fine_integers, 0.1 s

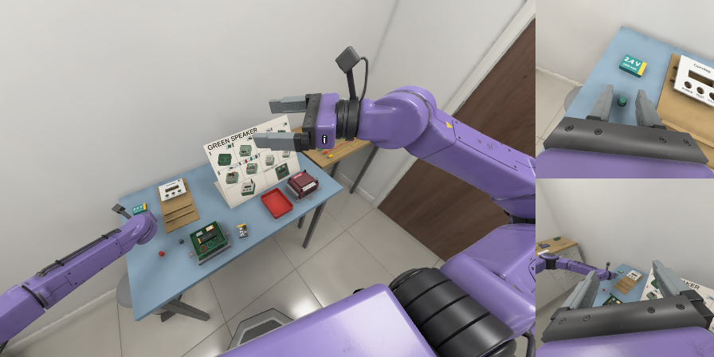R 420 -131 512, 59 78 -21, 81 -57 14, 94. L 640 345 38, 68 36 -64, 47 -88 0, 41. Base. Head -19 48. Camera 125 -26 696, 63 -22 -74, -33 -95 0
41954,-13066,51239,-18279,-10842,-15915,9400,63959,34548,3787,-25955,-6513,-12097,4089,0,0,0,-3325,8366

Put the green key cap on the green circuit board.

41934,-13079,51245,-18273,-10842,-15918,9400,64132,34636,2779,-25953,-6503,-12109,4089,-4,0,0,-3325,8366
